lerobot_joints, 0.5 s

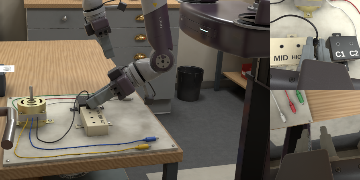R joints 6 34 23 105 -3 36 -3, 350 -225 129, -33 0 -94, 0 -100 0, 22. L joints -39 46 56 90 25 -66 5, 438 -3 51, 81 -17 -56, -21 -98 -1, 10. Torso joints 809. Base. Camera 606 1031 459, -25 -91 -33, -97 25 4
{"right_j1.pos": 5.8, "right_j2.pos": 34.2, "right_j3.pos": 23.5, "right_j4.pos": 105.2, "right_j5.pos": -3.1, "right_j6.pos": 36.0, "right_j7.pos": -2.9, "right_grip.pos": 23, "left_j1.pos": -39.2, "left_j2.pos": 45.6, "left_j3.pos": 55.5, "left_j4.pos": 90.1, "left_j5.pos": 24.8, "left_j6.pos": -66.4, "left_j7.pos": 5.2, "left_grip.pos": 11, "t1.pos": 808.7, "forward.pos": 0.0, "left.pos": 0.0, "turn_left.pos": 0.0}

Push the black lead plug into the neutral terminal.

{"right_j1.pos": 5.7, "right_j2.pos": 34.2, "right_j3.pos": 23.5, "right_j4.pos": 105.1, "right_j5.pos": -3.2, "right_j6.pos": 36.0, "right_j7.pos": -2.8, "right_grip.pos": 23, "left_j1.pos": -38.9, "left_j2.pos": 45.5, "left_j3.pos": 55.4, "left_j4.pos": 90.2, "left_j5.pos": 24.5, "left_j6.pos": -66.0, "left_j7.pos": 5.1, "left_grip.pos": 23, "t1.pos": 808.6, "forward.pos": 0.0, "left.pos": 0.0, "turn_left.pos": 0.0}
